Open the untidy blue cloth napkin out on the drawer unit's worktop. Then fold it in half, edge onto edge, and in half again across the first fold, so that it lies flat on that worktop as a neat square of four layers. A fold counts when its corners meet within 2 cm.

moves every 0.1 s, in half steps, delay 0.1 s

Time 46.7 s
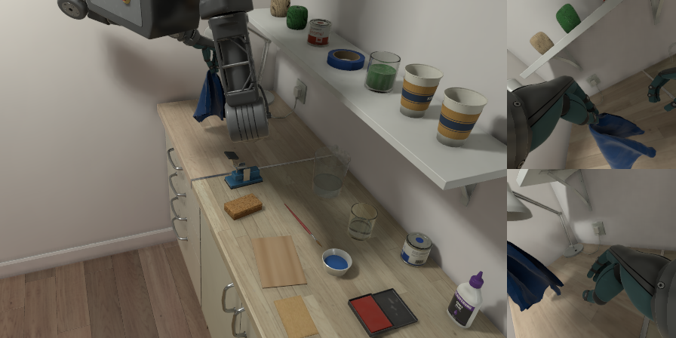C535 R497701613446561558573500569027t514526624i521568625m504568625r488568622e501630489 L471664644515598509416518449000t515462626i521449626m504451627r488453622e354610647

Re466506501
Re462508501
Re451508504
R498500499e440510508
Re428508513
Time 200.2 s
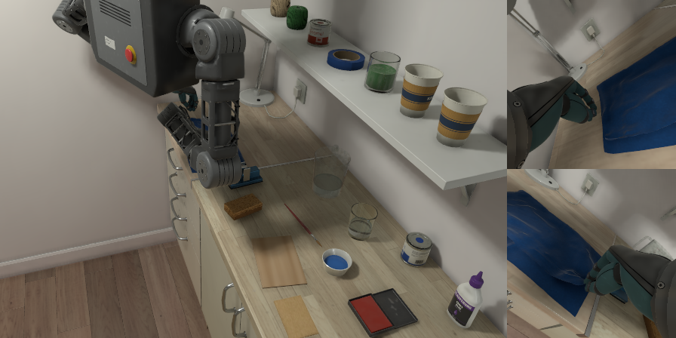C535 R464725590504600502589496545000t514540625i522548625m503548626r488547622e484672497 L443725680510599511413514452000t517449622i521438625m504453623r487450622e344627656

hold
hold
R498504499 L499500497497504501500r500499500
R496508498 L497502496496506504500t498507502i500501500m499494502r500496500
R493510496500502500500e500502504 L495504497496508504500t498513502i501502500m499490502r500492500
R491512496 L494506495496508504500t498516502m500487501r500492499
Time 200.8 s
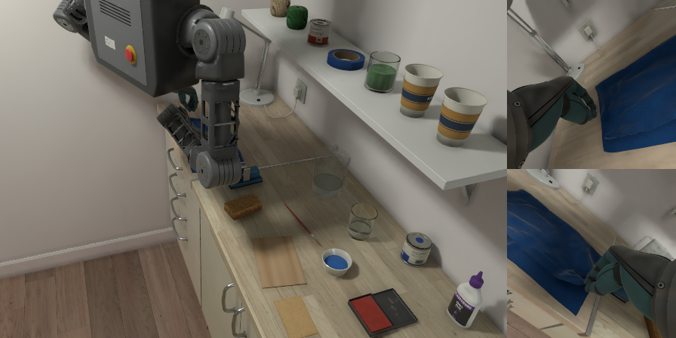C535 R464726590504600502589496545000t514540625i522548625m503548626r488547622e484672497 L443725679508599509412512454000t517452623i520437625m504451624r487447622e345626657

R489514495500502500500 L494506495495508506500t499515501i500499500r500491500
R489516495 L494506495495508506500m500493500
R491516496499502502500 L494506495495508506500t500507500i500496500m500493500r500493500
R491514496 L495506493494508504500t500506500i500495500m500493500r500494500
R491514496499502502500 L496504494494508504500t500506500i500495500m500494500r500494500
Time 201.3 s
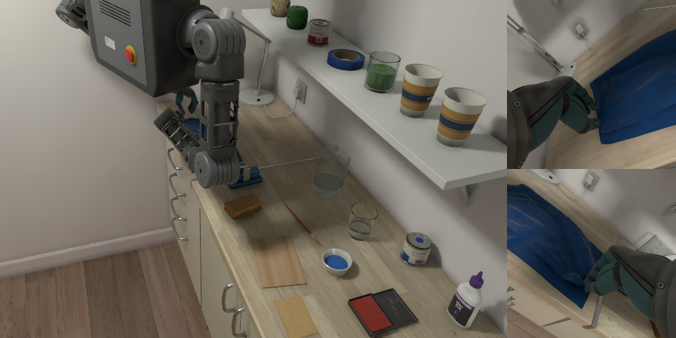C535 R461730588503600501590496544000t514540625i522549625m503548626r488547622e483673498 L441727678504600504408505460020t515470624i521436625m504436625r487435622e346623661

R490514497500502500500 L494504495496508504500t500506500i500495500m500494500r500494500
R490512497500502500500 L493504496496508504500t500505500i500495500
R493510496 L495504497496508504500r500497500
hold
hold
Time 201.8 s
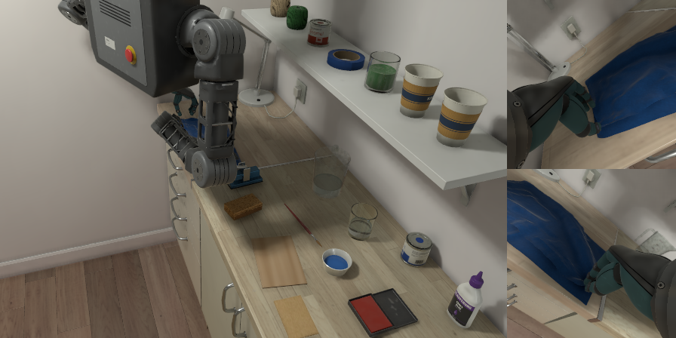C535 R459733588503600501590497543000t514540625i522549625m503548626r488547622e481673498 L439728677500600500406500467034t515478624i521428625m504429625r487428622e348621663

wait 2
R500500500
L501504498t500502500i500498500m500497500r500498500
L502510496502502496500
L504514497501506494500t500504500i500497500m500496500r500496500
L504518497502506492500
